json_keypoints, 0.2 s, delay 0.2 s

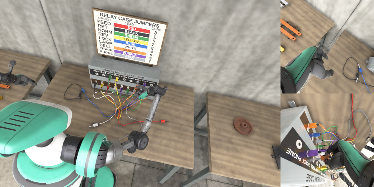R 598 -318 1037, 63 75 -19, -38 8 -92, 0, tips 9 37 123, 17 59 126, 7 45 63, -10 43 56, -22 42 51. L 465 393 1022, 24 -70 -68, -58 -66 48, 27, tips 15 -17 125, 16 -76 125, 6 -43 74, -10 -40 66, -21 -39 60. Base. Camera -199 -377 2055, 60 3 -80, 18 -98 11
{"right": {"points": [522.8, -408.4, 1060.2, 602.1, -318.9, 1046.2, 594.4, -317.2, 1027.8], "thumb": [8.9, 37.2, 123.1], "index": [17.3, 58.8, 125.5], "middle": [6.5, 44.9, 63.0], "ring": [-10.0, 43.1, 55.9], "little": [-21.9, 42.1, 51.1]}, "left": {"points": [436.0, 476.7, 1102.7, 450.8, 377.3, 1032.9, 478.4, 408.5, 1010.4], "thumb": [15.3, -17.3, 124.7], "index": [15.6, -75.9, 124.9], "middle": [6.2, -43.3, 73.8], "ring": [-9.5, -40.4, 66.0], "little": [-21.4, -39.3, 59.5]}, "base": [0.0, 0.0, 0.000]}

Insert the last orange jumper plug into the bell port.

{"right": {"points": [542.5, -408.4, 1060.8, 622.3, -319.2, 1047.1, 614.4, -317.4, 1028.1], "thumb": [19.2, 69.6, 107.4], "index": [21.8, 26.2, 107.8], "middle": [6.5, 44.8, 63.4], "ring": [-10.2, 43.4, 55.8], "little": [-21.5, 41.9, 51.5]}, "left": {"points": [436.0, 476.9, 1102.4, 450.7, 377.5, 1032.6, 478.3, 408.7, 1010.1], "thumb": [15.5, -17.0, 124.7], "index": [15.5, -76.1, 124.9], "middle": [6.2, -43.3, 74.0], "ring": [-9.5, -40.4, 65.4], "little": [-21.2, -39.3, 58.8]}, "base": [0.0, -0.1, 0.000]}
